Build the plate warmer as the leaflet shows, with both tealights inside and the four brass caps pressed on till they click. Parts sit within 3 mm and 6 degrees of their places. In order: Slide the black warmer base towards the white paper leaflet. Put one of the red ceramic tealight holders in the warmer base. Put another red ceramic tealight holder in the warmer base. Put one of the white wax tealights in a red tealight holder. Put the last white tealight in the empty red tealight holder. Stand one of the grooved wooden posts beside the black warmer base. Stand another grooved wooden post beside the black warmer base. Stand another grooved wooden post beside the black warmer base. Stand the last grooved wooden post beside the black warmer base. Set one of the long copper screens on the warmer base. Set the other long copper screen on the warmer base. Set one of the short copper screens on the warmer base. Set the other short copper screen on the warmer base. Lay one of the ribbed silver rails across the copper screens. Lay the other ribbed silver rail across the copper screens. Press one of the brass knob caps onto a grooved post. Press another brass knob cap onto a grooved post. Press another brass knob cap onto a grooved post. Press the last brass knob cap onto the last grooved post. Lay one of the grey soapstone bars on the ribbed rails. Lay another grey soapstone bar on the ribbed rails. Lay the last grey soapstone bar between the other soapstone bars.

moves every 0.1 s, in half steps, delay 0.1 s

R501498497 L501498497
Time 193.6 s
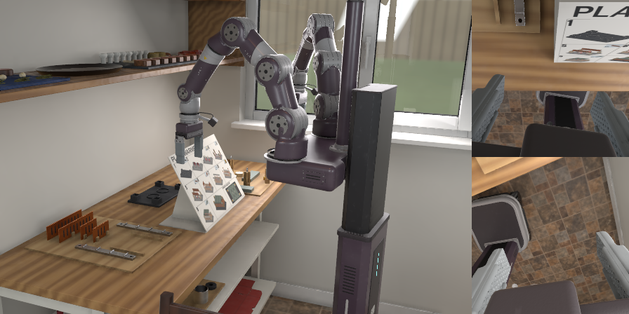C515 R568601779500600499551501586094e579498728 L462612660500600500551500586094e501505634

R501500497
R501506497e500508500 Le503504498
R501514497e500516500 Le509508495
R501520497e499524498 Le512514493
R501526497e500528500 L501496497e516516491
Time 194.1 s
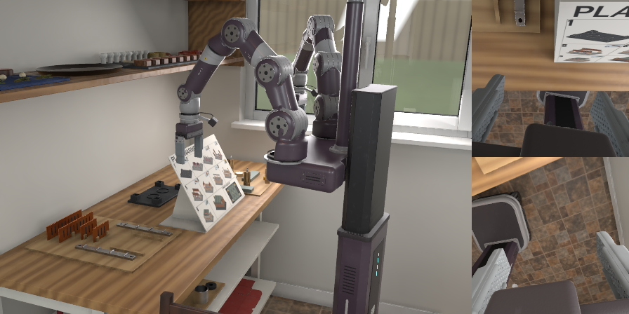C515 R568603779500600499551501586094e579500728 L462612660500600500551500586094e502505634

R501532497e500534500 Le517520490
R501536497e500538500 Le517524490
R502538499e500540500 Le517526490
R502538499e500540500 L500498500e517528490
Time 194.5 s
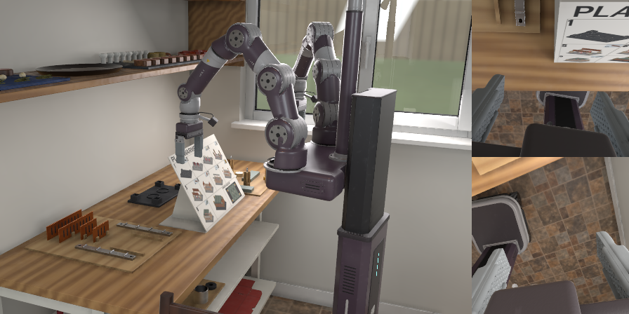C515 R568609779500600499551501586094e579507728 L462612660500600500551500586094e506509631

R501538497e502540499 Le517528490
R502536496e501540497 Le516528491
R502532496e501536497 Le514528492
R501528497e501530497 L501500497e512524493
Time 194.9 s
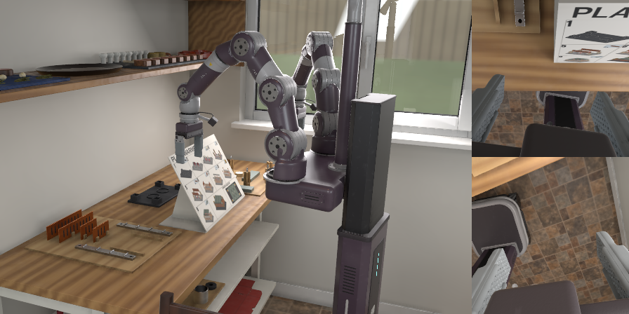C515 R568617779500600499551501586094e579515728 L462612660500600500551500586094e509515629

R501522497e500524500 Le509518495
R501514497e500516500 L501502497e505514497
R501506497e500508500
hold
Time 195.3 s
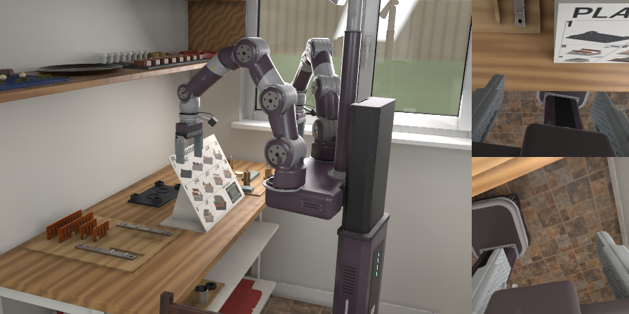C515 R568623779500600499551501586094e579521728 L462612660500600500551500586094e511519628

hold
L504498495500500500489
L520500486
L534500475500500500488
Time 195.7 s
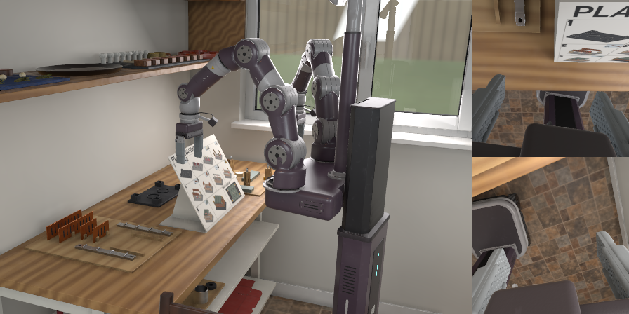C515 R568624779500600499551501586094e579521728 L462612660501600500551500586083e511520628

L541498471
L538496473501500502500
L523498484
hold
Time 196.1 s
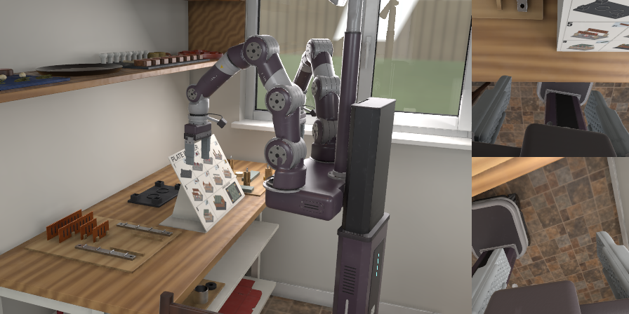C515 R568624779500600499551501586094e579521728 L470612655499600500551500586080e518517624

hold
hold
L501500497
hold
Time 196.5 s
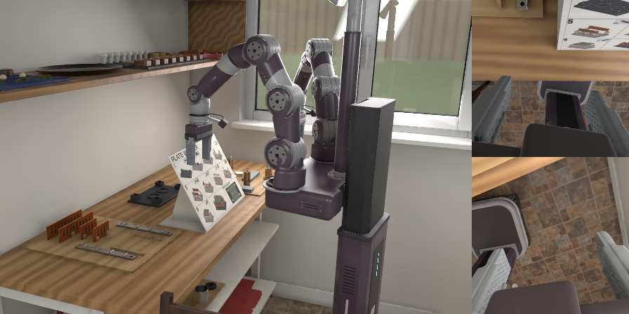C515 R568624779500600499551501586094e579521728 L470612655500600500551500586080e519517623

L502498496
L501498495
L501498495
hold
hold
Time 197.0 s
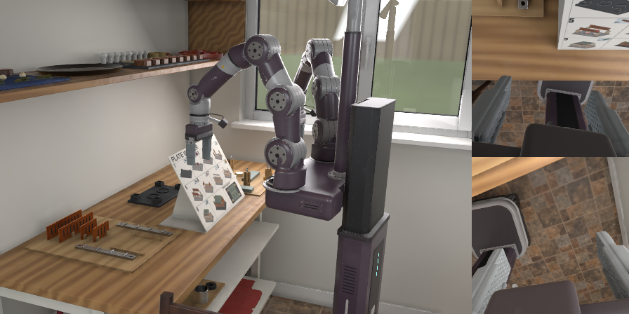C515 R568624779500600499551501586094e579521728 L470612654500600500551500586080e519517623

B500500498
B501499492
B503498483
B504497474
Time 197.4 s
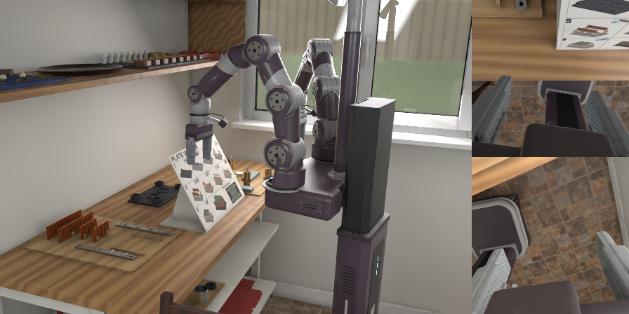C515 R570624779500600499553501585094e580521728 L470612656500600500553500585080e519517624

R501500502 B506497465
B507496457
B508494449
B509493442
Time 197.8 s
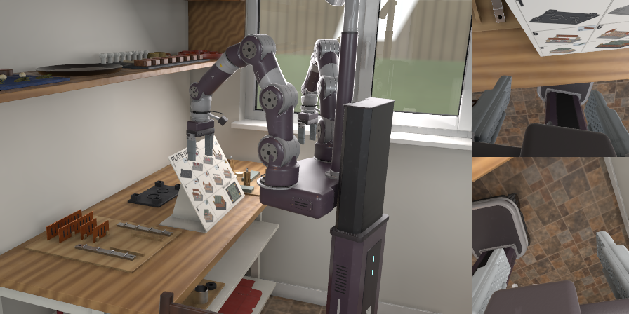C515 R583624782500600499562501579094e587521730 L471612670500600500562500579080e516517632

B510493435
B511493429
B511492425
B512491421
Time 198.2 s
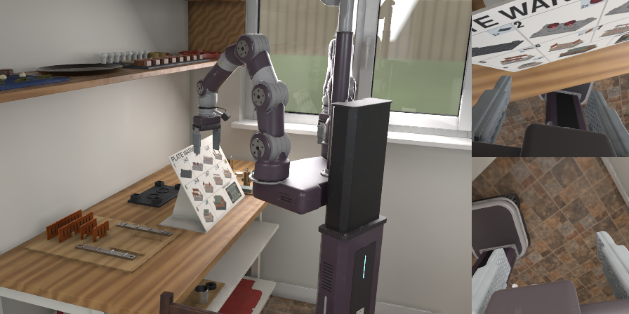C515 R605624783500600499574501567094e600521731 L475612691500600500574500568080e513517647

B513491417
B513491415
B513490415
L500498496500500500500 B513490415
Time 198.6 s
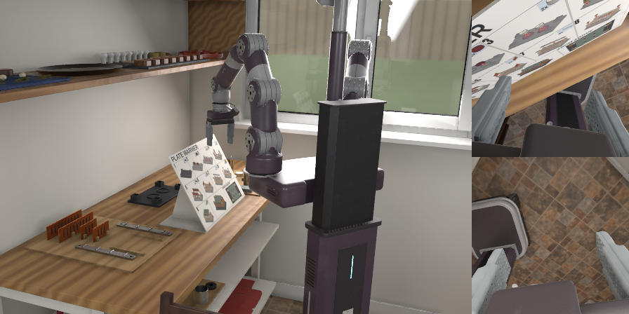C515 R634624778499600499588501548094e618521728 L487612720500600500588500548080e513517668

L502498496 B513491416
B512491418
B512491421
B511491425
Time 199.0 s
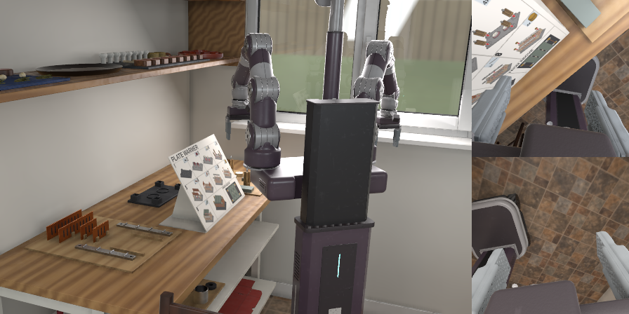C515 R666624764499600499597501523094e635521722 L508612748500600500597500523080e519517689

B511492431
B510493436
B509494443
B507495450
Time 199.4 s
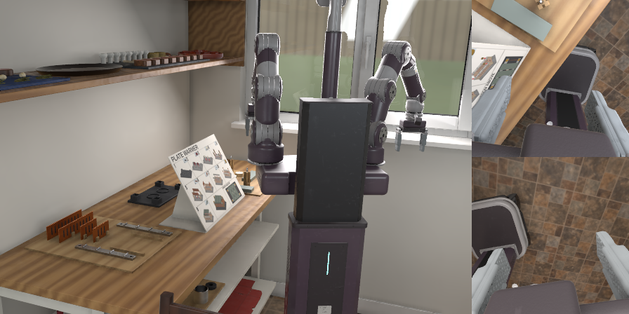C515 R684624751499600499600501505094e648521713 L526612762500600500600500505080e527517705

B506496458
B505497466
B504497475
B503498484
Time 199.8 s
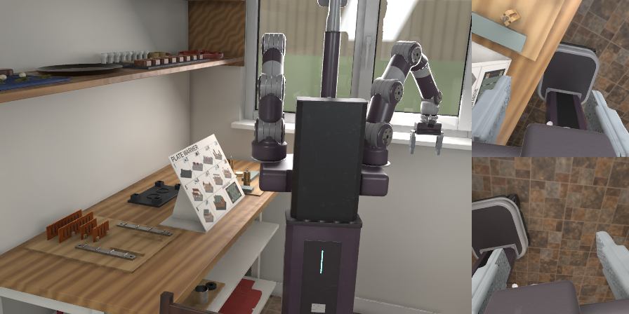C515 R695624739499600500600501492094e654521706 L540612771500600500600500492080e534517713

B502499494
B510500499
B524500500
B539500500
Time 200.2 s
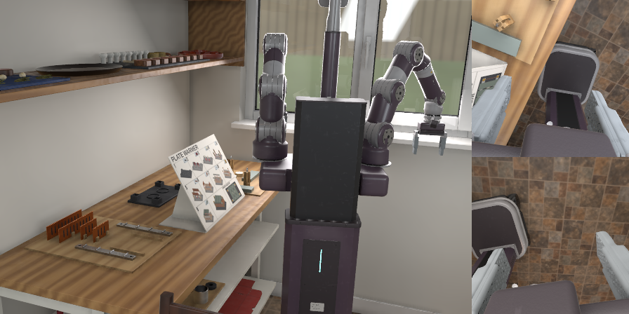C515 R698623737499600500599501489094e656521706 L543611774500600501599500490080e536517717

B549500500
B552500500
B547500500
B534500500
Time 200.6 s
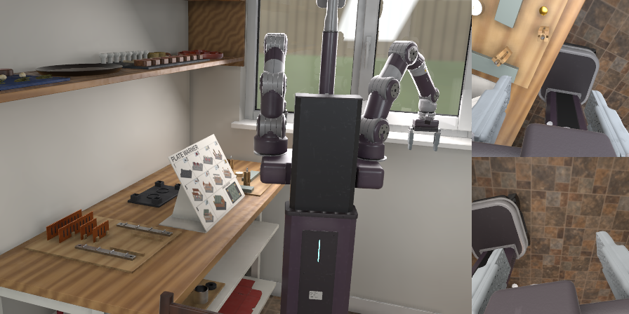C515 R700624759499600499599501489094e658521725 L546612796500600500599500489080e538517735

B517500500
hold
hold
hold
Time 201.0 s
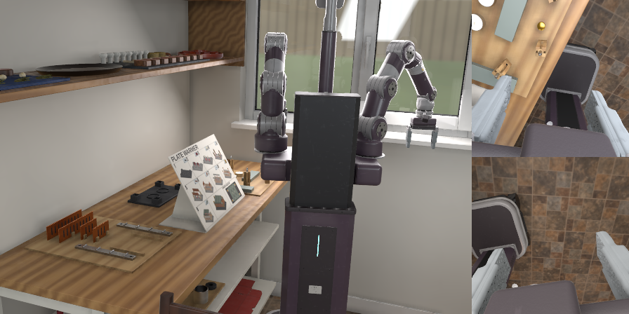C515 R701624765499600499599501489094e659521733 L546612801500600500599500489080e538516743

hold
hold
hold
hold
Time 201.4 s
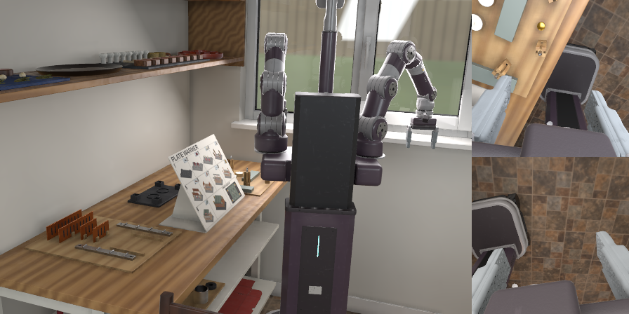C515 R701624765499600499599501489094e659521733 L546612802500600500599500489080e539517744

hold
hold
hold
E505500
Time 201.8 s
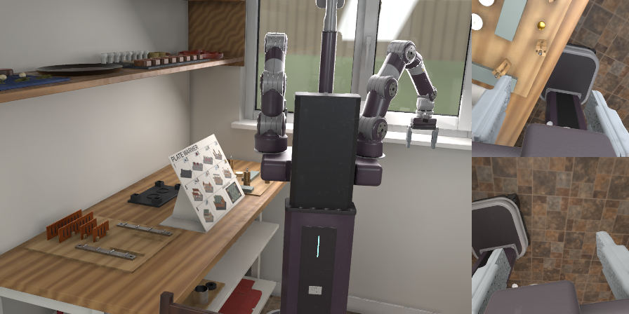C515 R701624765499600500599501489094e659521733 L546612801500600500599500489080e538517744

E523500
E553500
E588500
E618500
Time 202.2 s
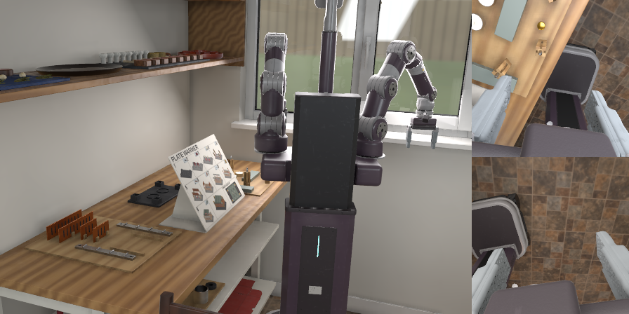C515 R701624765499600500599501489094e659521733 L546612801500600500599500489080e538517744

R498498498 E637501
E643501
E634501
E612500
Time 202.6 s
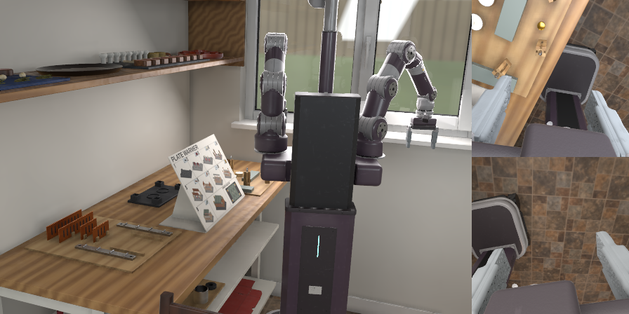C515 R701624765499600500599501489094e659521733 L546612801500600500599500489080e538517744

E579500
hold
hold
hold
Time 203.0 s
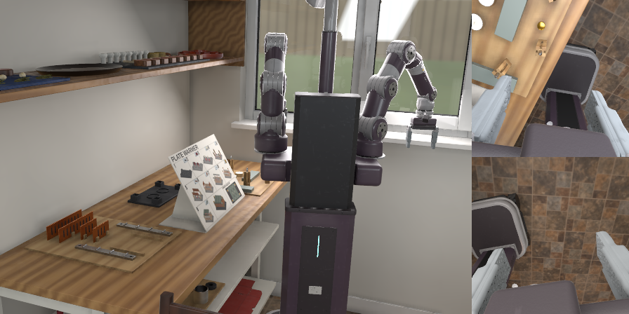C515 R701624765499600500599501489094e659521733 L546612801500600500599500489080e538517744

hold
hold
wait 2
L475506503500494500500
L450514513500488500500
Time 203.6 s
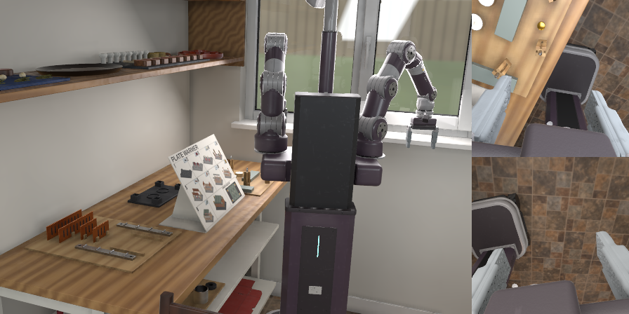C515 R701624765499600500599501489094e659521733 L546612801500600500599500490080e538517744

L422520518502482499500
L404526522503480500500
L396530520503478500500
L393530517501476502500
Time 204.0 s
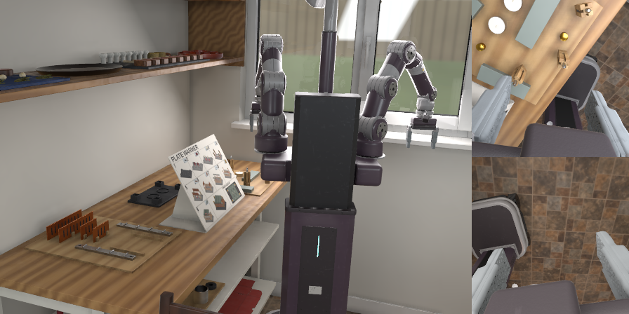C515 R701624765499600500599501489094e659521733 L530617805501600501600499503080e534518749

L391530514502474503500
L390530510502474503500
L389530505502476503500
L390530502502476503500
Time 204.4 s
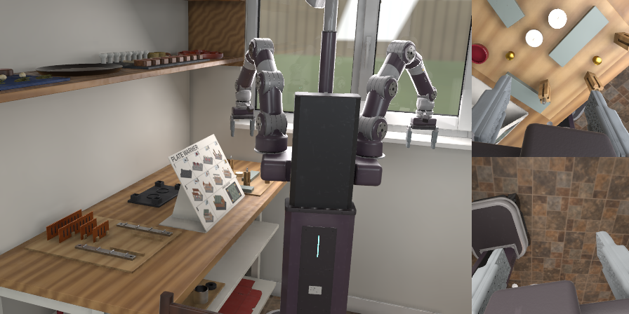C515 R701624765499600500599501489094e659521733 L508623808501600501598499521080e525522755

L389530498502476503500
L390530492502476503500
L390530487502476503500
L392530483502474503500
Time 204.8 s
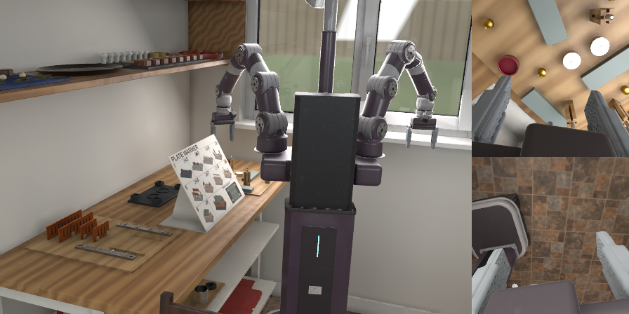C515 R701624765499600500599501489094e659521733 L485630808500600502593499537080e513528760

L392528478502474503500
L393528473502476503500
L395530469502476503500
L397530465502476503500
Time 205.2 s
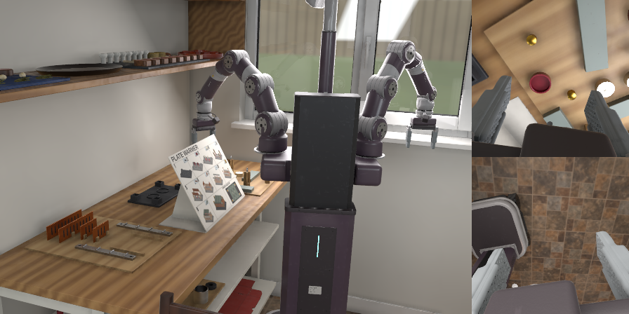C515 R701624765499600500599501489094e659521733 L463636803499600504585499553080e501535761

L399530458501476504500
L400530452500474503500
L402528448501474504500
L405528446502476503500
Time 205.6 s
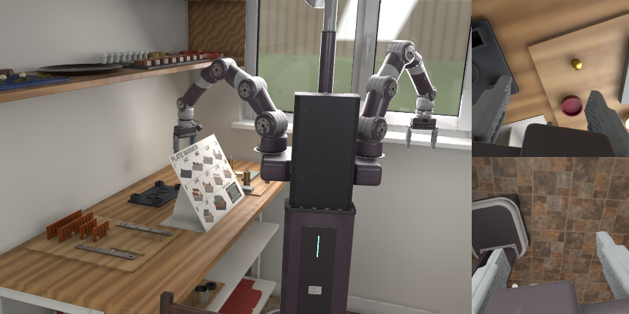C515 R701624765499600500599501489094e659521733 L444642796498600503576500565080e488543759

L409530441502476503500
L411530437500476503500
L411528434501476504500
L414530432501474504500
